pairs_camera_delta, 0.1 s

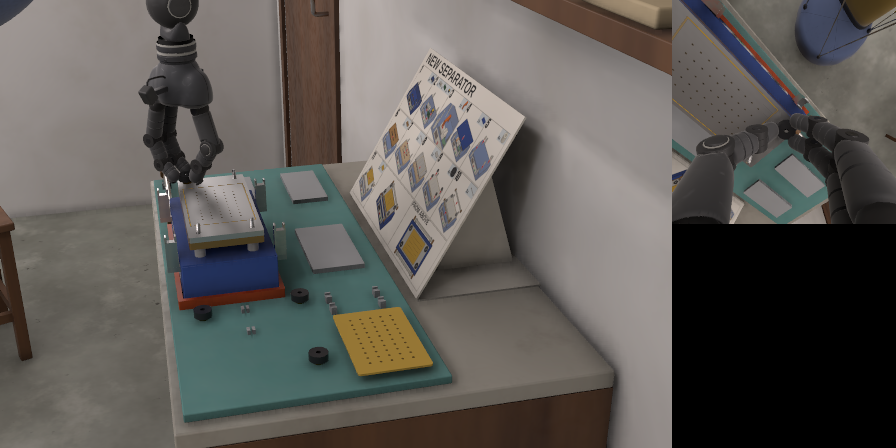R -237 -87 1472, 2 91 41, -84 -21 51, 13, tips 0 -19 176, 15 17 177, -15 17 178. Base. Camera 650, -2 -91 -41

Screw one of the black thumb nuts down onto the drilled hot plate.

position x=-1 y=+1 z=+0 rotation rx=+0.1 ry=+22.9 rz=+10.1 grip=-13 thumb thumb_x=+0 thumb_y=+7 thumb_z=-3 index index_x=+0 index_y=-5 index_z=-2 middle middle_x=+0 middle_y=-6 middle_z=-2
